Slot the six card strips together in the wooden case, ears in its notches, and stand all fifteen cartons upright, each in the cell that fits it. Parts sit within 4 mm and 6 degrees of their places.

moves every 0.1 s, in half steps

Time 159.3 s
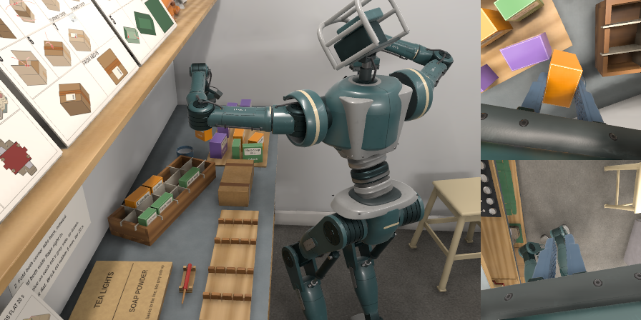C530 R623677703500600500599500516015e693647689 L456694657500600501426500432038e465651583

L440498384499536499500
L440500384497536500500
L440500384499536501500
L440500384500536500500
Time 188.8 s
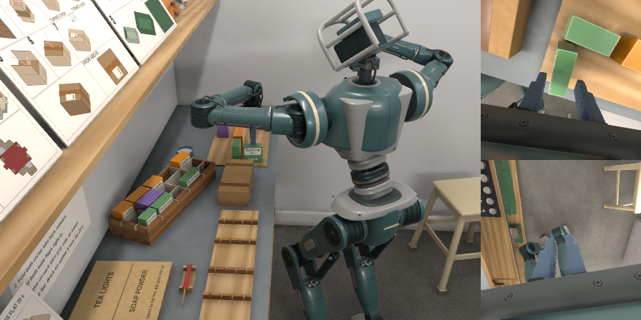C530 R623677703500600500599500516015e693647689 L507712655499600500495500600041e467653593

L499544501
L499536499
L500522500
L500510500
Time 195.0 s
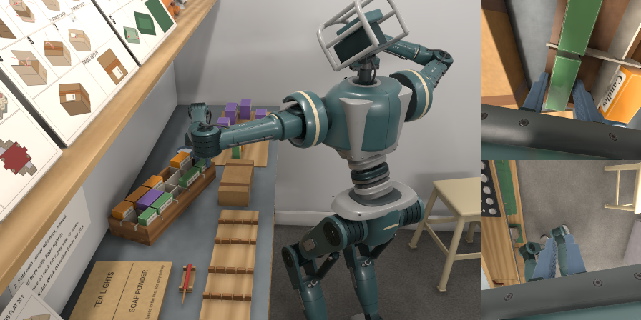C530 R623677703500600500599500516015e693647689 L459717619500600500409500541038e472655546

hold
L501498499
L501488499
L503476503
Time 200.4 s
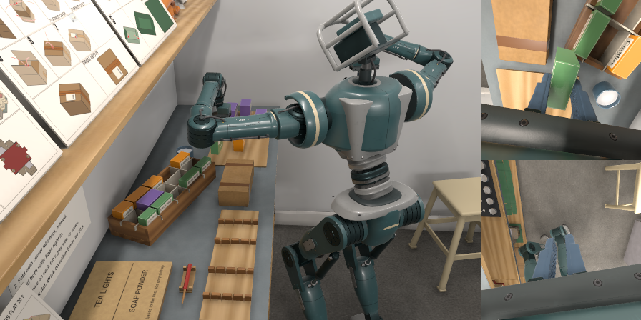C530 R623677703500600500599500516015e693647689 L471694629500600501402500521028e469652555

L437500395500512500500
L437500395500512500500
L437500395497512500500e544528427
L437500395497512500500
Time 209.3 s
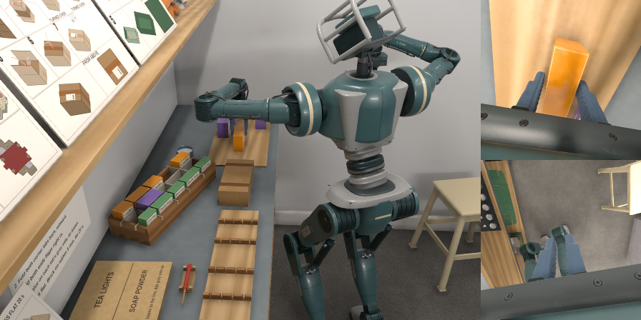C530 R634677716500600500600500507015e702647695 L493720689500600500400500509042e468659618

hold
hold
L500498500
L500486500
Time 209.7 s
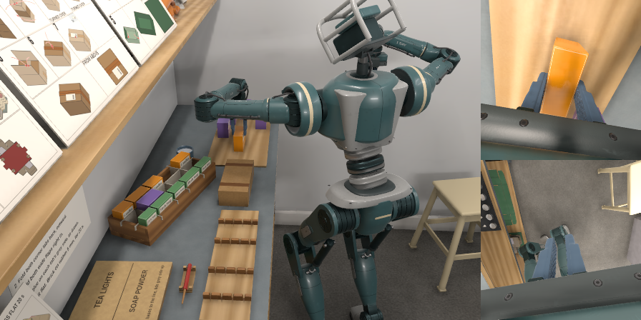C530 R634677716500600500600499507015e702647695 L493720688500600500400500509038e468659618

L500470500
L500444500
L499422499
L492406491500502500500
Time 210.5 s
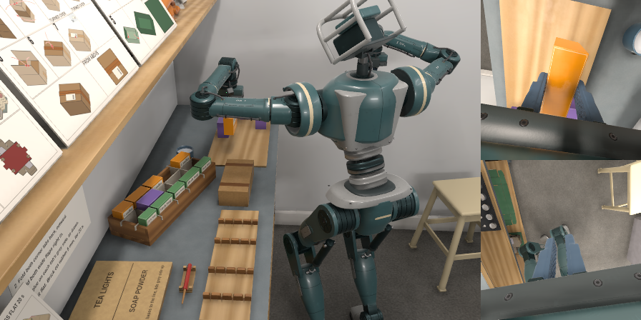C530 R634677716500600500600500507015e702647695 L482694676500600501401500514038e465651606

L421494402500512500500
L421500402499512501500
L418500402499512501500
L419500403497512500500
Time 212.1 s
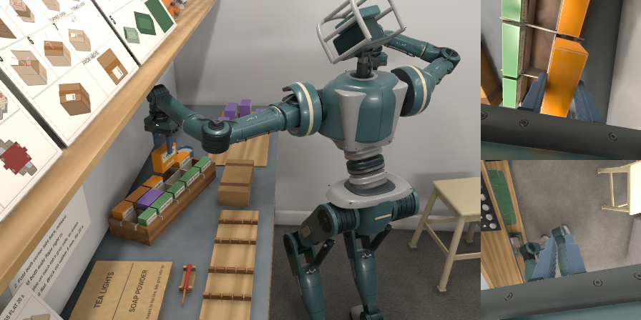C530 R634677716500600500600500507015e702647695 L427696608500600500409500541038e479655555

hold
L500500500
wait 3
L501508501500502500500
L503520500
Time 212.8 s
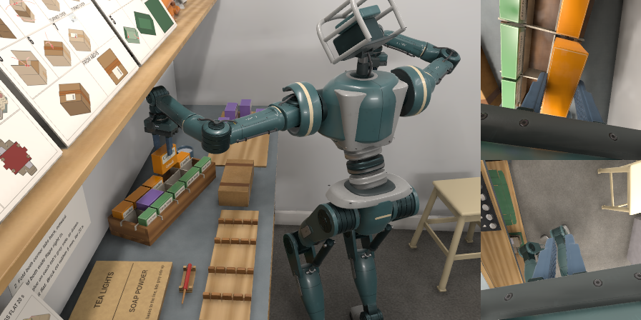C530 R634677716500600500600500507015e702647695 L427698608500600500409500541038e479655555

L503530500e504506496
L500532500503500500500e503508497
L499526501
L500520500
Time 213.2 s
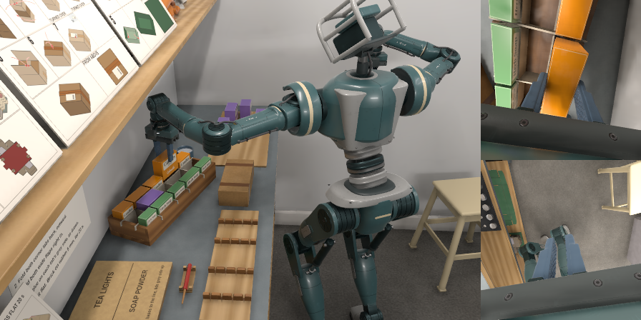C530 R634677716500600500600500507015e702646695 L427704608500600501409500542038e479656554

L503516500
L500510500
L500504500
hold
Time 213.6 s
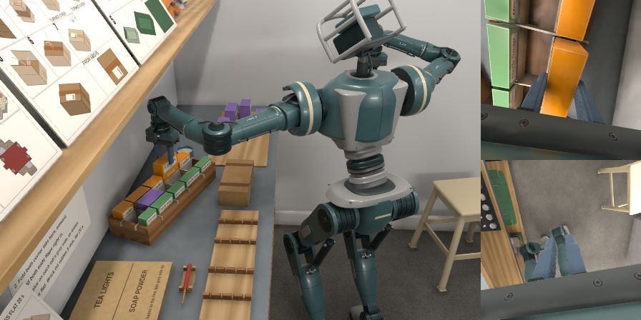C530 R634677716500600500600499507015e702647695 L427706608500600501409500541038e480656554

hold
L500500500
hold
L500508500
L500518500
L500530500
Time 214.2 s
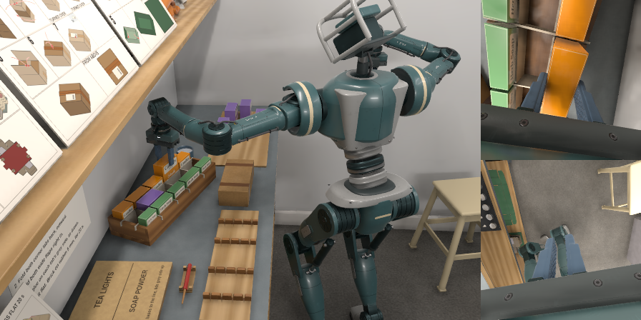C530 R634677716500600500600500507015e702647695 L427708608500600501409500541038e480656554

L500536500
L500534500
L501526501
L501518501
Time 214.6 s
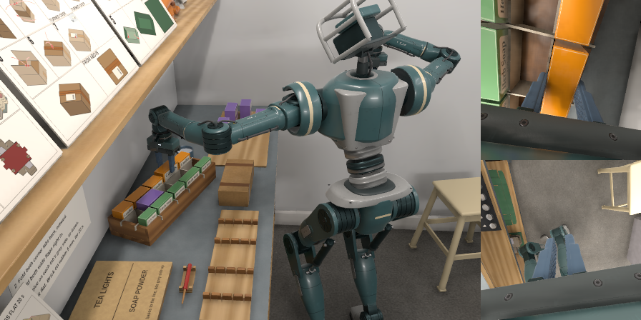C530 R634677716500600500600499507015e702647695 L427716608500600501409500541038e480656554

L500510500
L500504500
L500502500500500500510
L500500500500500500507
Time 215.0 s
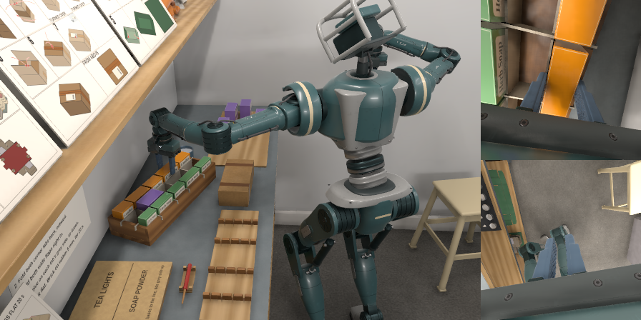C530 R634677716500600500600500507015e702647695 L427717608500600501409500541044e480656554

hold
hold
L500498500
L500486500
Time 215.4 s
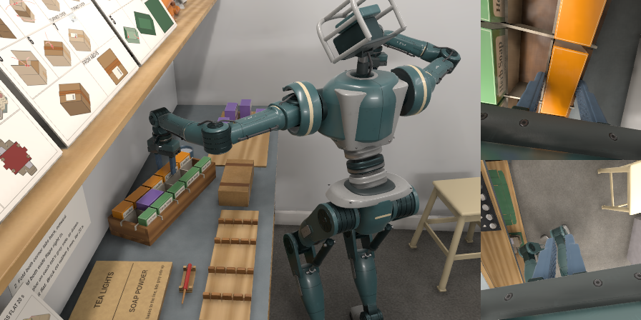C530 R634677716500600500600500507015e702647695 L427717608500600501409500541045e480656554

L503472503e500506500
L512460525500498500500e494506508
L522456553500496500504
L536470586500492500500
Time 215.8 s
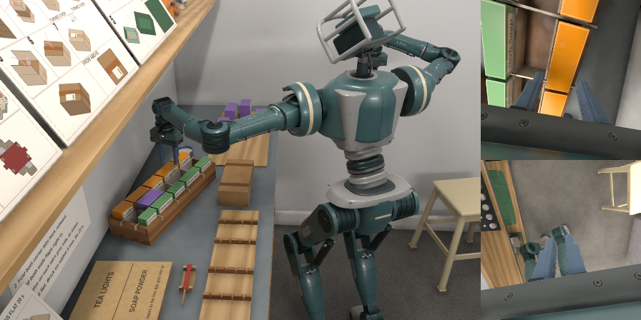C530 R634677716500600500600500507015e702647695 L431708615500600501408500539049e478656556

L548490608499490499503
L552500618499490499500
L551500621500490500500
L551500621501490501500
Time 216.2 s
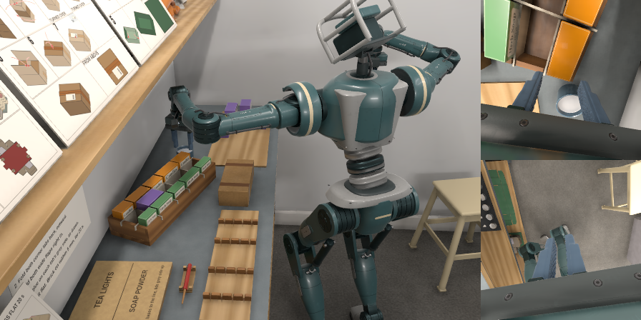C530 R634677716501600500600499507015e702647695 L441708641500600500405500532052e471655569

L553500620500490500505
L553500620501488499500
L551498621501488499500
L551498621501490501500
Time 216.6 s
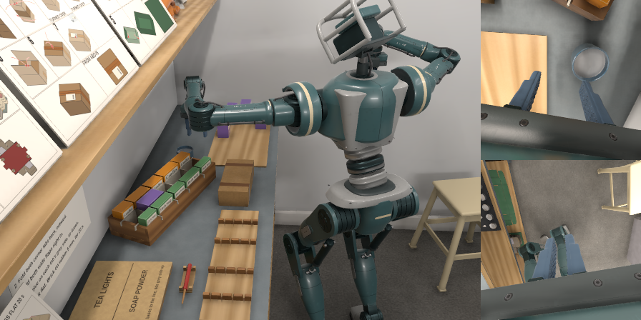C530 R634677716501600500600499507015e702647695 L453708667501600500403500524057e466654590

Re501500499 L551500621501490501505e495490610
L552500618500490500500
L550498620500490500500
L551500621500490500500
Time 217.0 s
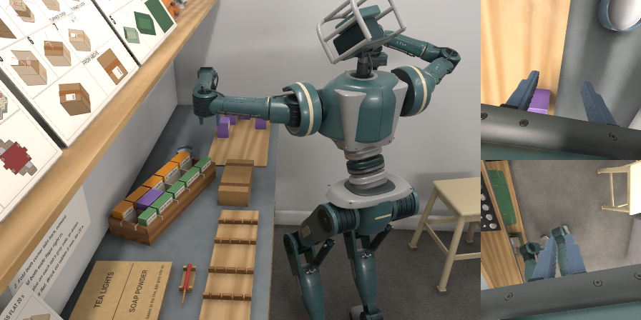C530 R634677716501600500600499507015e702647695 L464708692500600500401500517062e467653615

L552500618503490500504
L546500607503490500500
L539500592501492501500
L527504565501494501500
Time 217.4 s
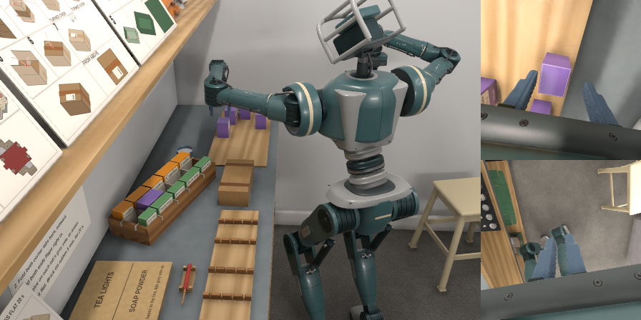C530 R634677716501600500600499507015e702647695 L473708714500600500401500510066e475653637

L515506537
L504504516
hold
L499500501
hold
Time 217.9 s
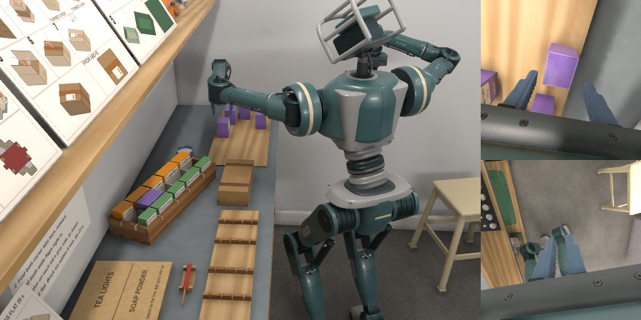C530 R634677716500600500600500507015e702647695 L474708717500600501400500509066e478653642

L500502500500498500496
L501512499
L503522497
L502532496
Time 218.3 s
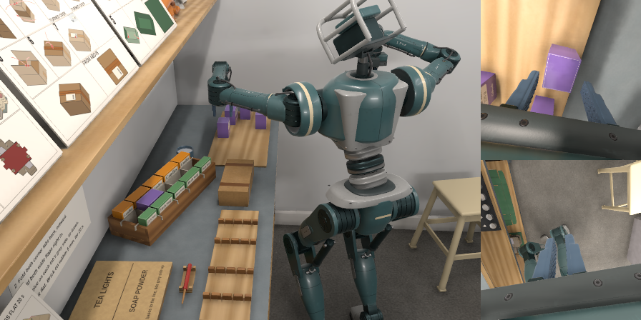C530 R634677716500600500600500507015e702647695 L475711717500600501400500508062e478654642

L500536497
L501530499
L500518500
L500508500
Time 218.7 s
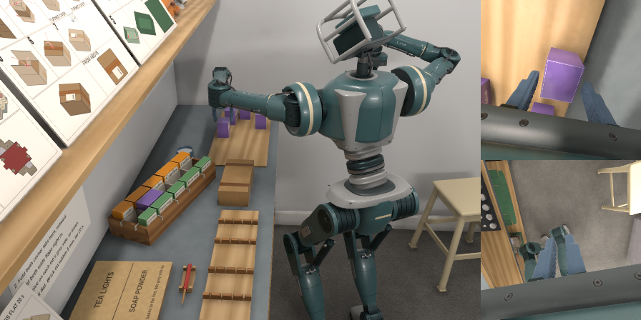C530 R634677716500600500600500507015e702647695 L475717717500600500400500508062e478657642

L500502500499500499478
hold
hold
hold
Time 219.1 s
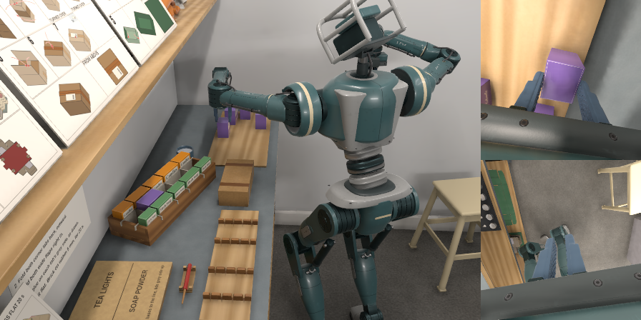C530 R634677716500600500600500507015e702647695 L475717717501600500400501508049e478657642

hold
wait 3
L500498500
L500486500
L500470500
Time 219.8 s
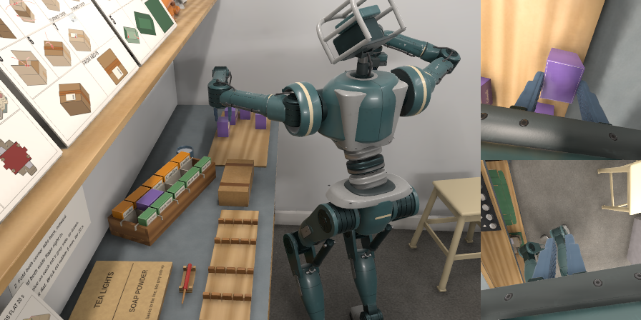C530 R634677716501600500600499507015e702647695 L475715717501600500400501508048e478657642

L500444500
L499422499
L496406490501496501500
L490408474500488500500e488458475
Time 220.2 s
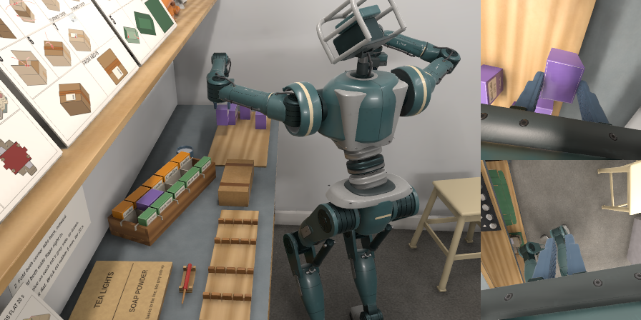C530 R634677716500600500600500507015e702647695 L474698715500600501400500506048e478650641

L477434440500472500500e471466448
L466464407500456500500
L460486385499448499500
L458494381499446499500
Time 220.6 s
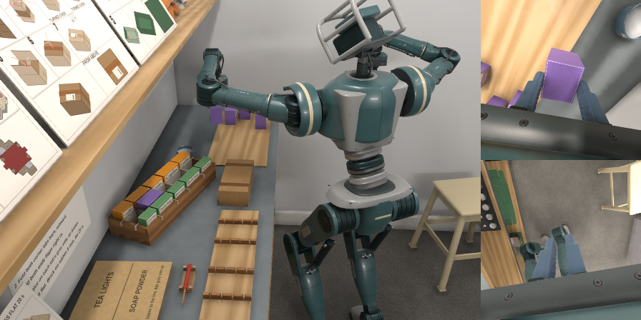C530 R634677716500600500600500507015e702647695 L467691695500600501403500474048e470646624

L458500381499444499500
L457500379500444500500
L457500379500444500500
L457500379499444499500
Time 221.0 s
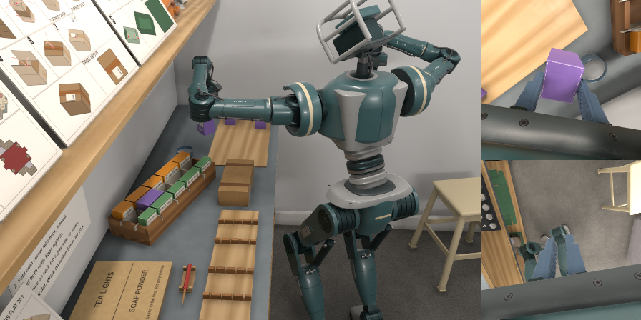C530 R634677716500600500600500507015e702647695 L458691670500600501422501438048e465649599

L457500379499444499500
L456500381500444500500
L456500381499444501500
L457500382497444500500
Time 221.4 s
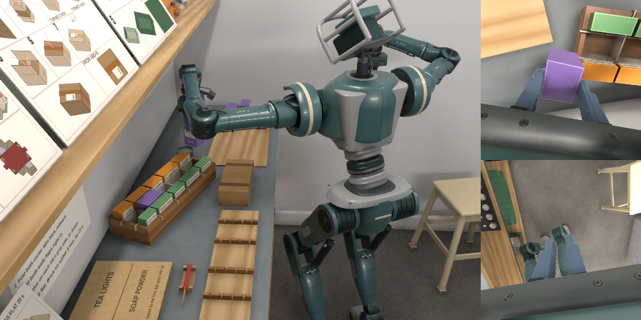C530 R634677716500600500600500507015e702647695 L449691644500600501454501411048e468654576

L458500381499444499500
L457500379500444500500e539526421
L457500379500446500500e538520429
L458502384500446500500e541502432
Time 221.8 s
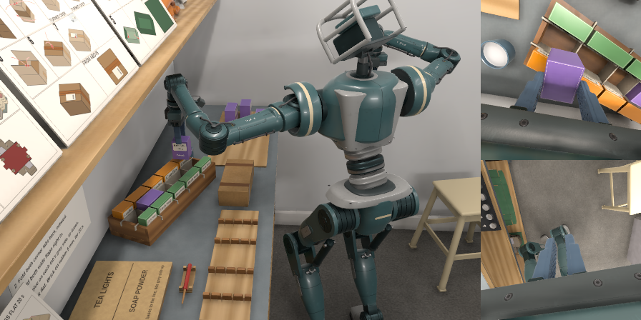C530 R634677716500600500600500507015e702647695 L440692618501600501493501400048e476658559

Re500500500 L457502382499444499500e544476435
Re500500500 L458498381500444500500e546460441
L457498382499446501500e543462449
Re500502500 L457498382499446501500e536466462
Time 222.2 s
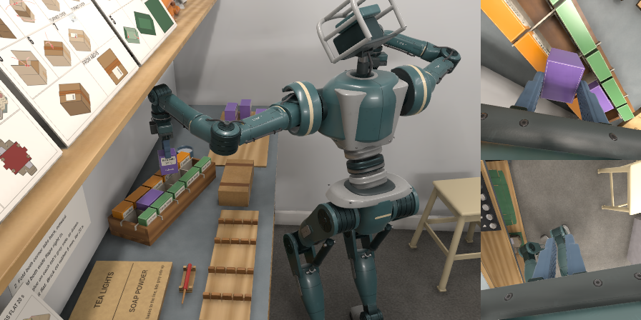C530 R634677716500600500600500507015e702646695 L431691593500600501534501406048e486652546

L456500381500446500500
L457498379500444500500
L457498382499444501500
L457500382497446500500
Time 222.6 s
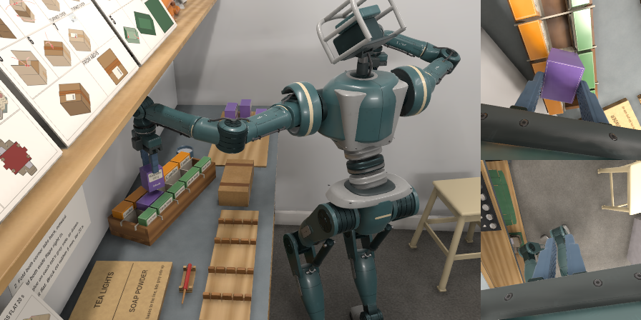C530 R634677716500600500600500507015e702647695 L421691567500600501569501427048e491648542

L459500388499450501500e497498503
L463500398499452501500e490502509
L470504417500460500500
L476508435499470499500
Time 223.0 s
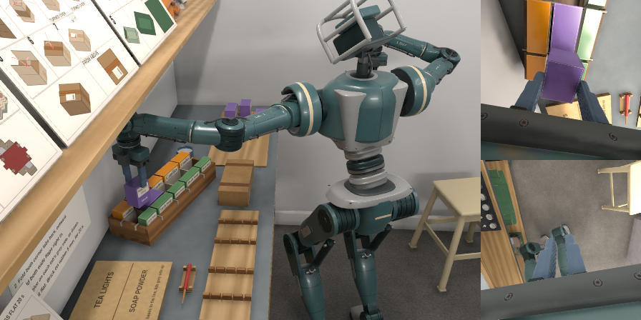C530 R634677716500600500600500507015e702647695 L414692547500600502589500454048e489648543

L483512461499482501500
L491514481499490501500
L497508494
hold
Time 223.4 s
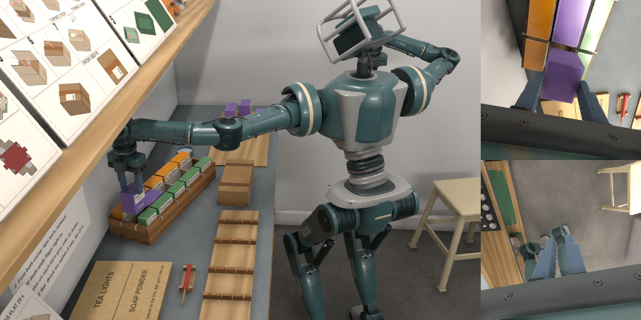C530 R634677716500600500600500507015e702647695 L413694543500600501592500460048e487648545

hold
L497508503501502499500
L494520505503502500500
L496530504
L499534501
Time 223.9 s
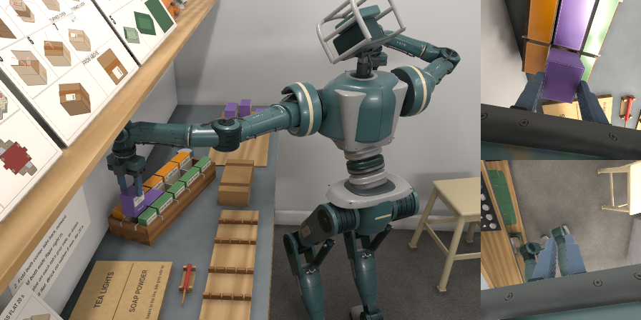C530 R634677716500600500600499507015e702647695 L412698543500600502591501459048e487649545

L501528501
L501520501
L501514499
L500512500
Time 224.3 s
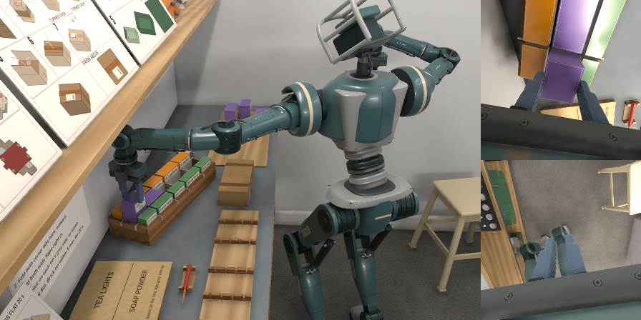C530 R634677716500600500600500507015e702647695 L412703543500600502591501459048e487651545

hold
hold
L500498500
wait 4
L501500499
hold
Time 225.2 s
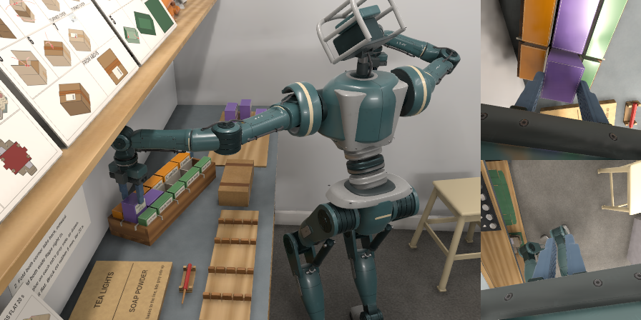C530 R634677716500600500600499507015e702647695 L412704543500600502591501459048e487651545

hold
hold
L500510500
L500522500
L499530501
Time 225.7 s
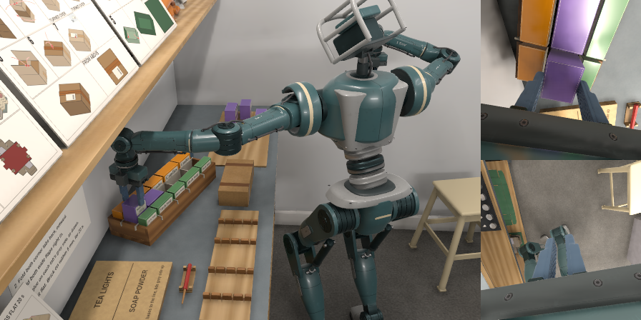C530 R634677716500600500600500507015e702647695 L412706543500600502591501459048e487652545

L499532501e499518499
L500526500
L500516500
hold
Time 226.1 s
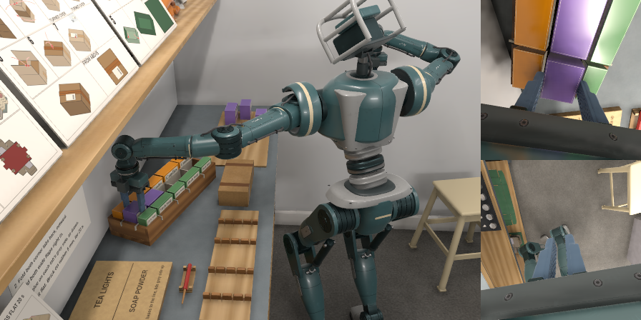C530 R634677716500600500600500507015e702647695 L412712543500600502591501459048e487655545

L500500500500502500510
L500500500500502500507
hold
hold
